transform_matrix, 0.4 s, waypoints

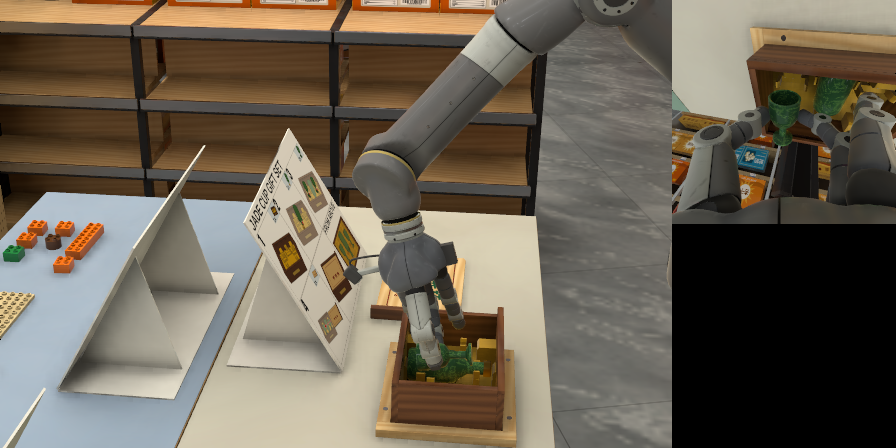R 440 325 116, -33 5 -94, 39 -90 -18, 35, tips 0 -30 175, 30 104 173, 0 28 177, -30 104 173. Camera -160 1518 951, 49 -76 -43, -84 -54 -1
matrix: 0.861 0.386 -0.330 0.440 0.424 -0.904 0.049 0.325 -0.280 -0.182 -0.943 0.116; gripper: 0.035; thumb: 0.000 -0.030 0.175; index: 0.030 0.104 0.173; middle: 0.000 0.028 0.177; ring: -0.030 0.104 0.173

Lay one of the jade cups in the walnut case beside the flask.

matrix: 0.861 0.386 -0.331 0.437 0.424 -0.904 0.049 0.322 -0.280 -0.182 -0.942 0.097; gripper: 0.020; thumb: 0.000 -0.019 0.172; index: 0.030 0.107 0.171; middle: 0.000 0.011 0.172; ring: -0.030 0.107 0.171
